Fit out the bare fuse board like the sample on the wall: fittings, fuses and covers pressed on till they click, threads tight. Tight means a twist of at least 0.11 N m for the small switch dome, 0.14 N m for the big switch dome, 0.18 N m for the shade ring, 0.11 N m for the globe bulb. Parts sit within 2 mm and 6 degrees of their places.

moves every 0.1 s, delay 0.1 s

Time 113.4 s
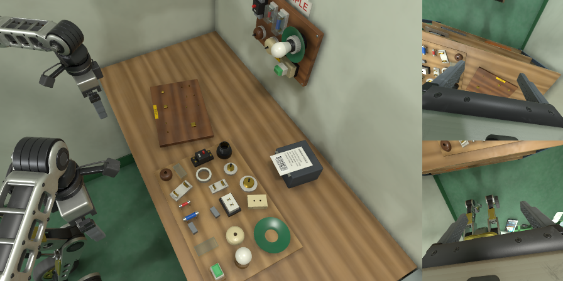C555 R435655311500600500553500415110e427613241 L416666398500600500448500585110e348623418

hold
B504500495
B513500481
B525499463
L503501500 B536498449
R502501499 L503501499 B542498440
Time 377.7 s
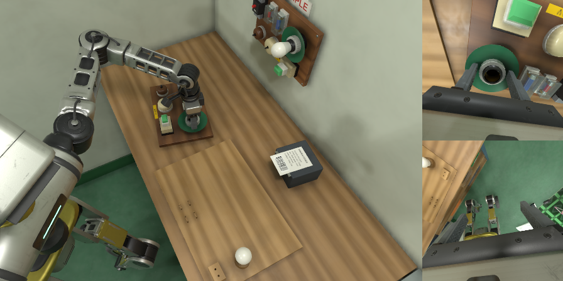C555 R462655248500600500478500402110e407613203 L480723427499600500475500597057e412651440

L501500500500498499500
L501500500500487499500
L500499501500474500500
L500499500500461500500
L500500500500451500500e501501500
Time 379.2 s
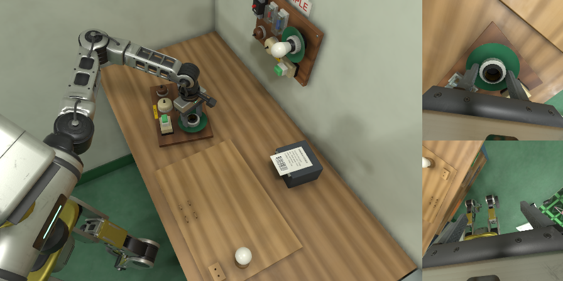C555 R462655248500600500478500402110e407613203 L480723427500600500446500416057e412651440

L500500500500446500500e501501500
L500500500500447500500
L500500500500447500500
L500500500500446500500
L500500500500446500500e501502500
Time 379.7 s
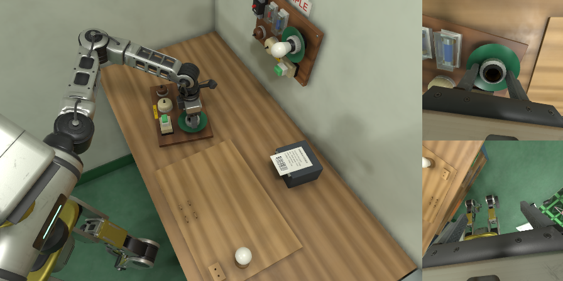C555 R462655248500600500478500402110e407613203 L480723427500600500544500410057e412650440

L500500500500446500500
L500500500500446500500
L500500500500447500500
L500500500500447500500e501502500
L500500500500449500500
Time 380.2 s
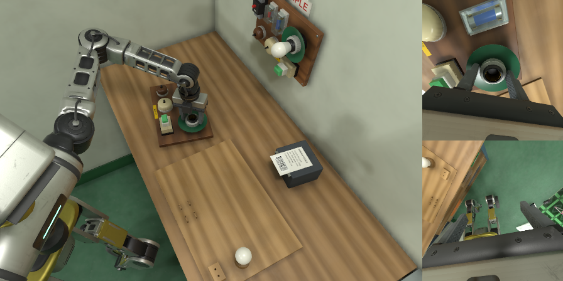C555 R462655247500600500478500402110e407613203 L480723427500600500598500481057e412650440

L500500500500461500500
L500500500500476500495
L500500500500488500500
L500500500500496500495
hold
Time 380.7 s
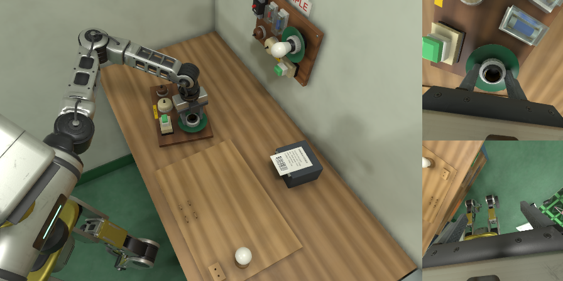C555 R462655247500600500478500402110e407613203 L480723427500600500591500542050e412650440

L500500500500503500495
L500500500500512500500
L500500500500524500500
L500500500500538500500
L500500500500548500500
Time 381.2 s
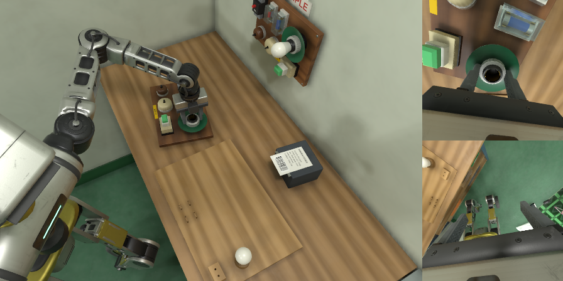C555 R462655248500600500478500402110e407613203 L480723427500600500599500517050e412650440

L500500500500551500500e501502500
L499500500500552500500
L499500500500553500500
L499500500500553501500e501502500
L499500500500552501500
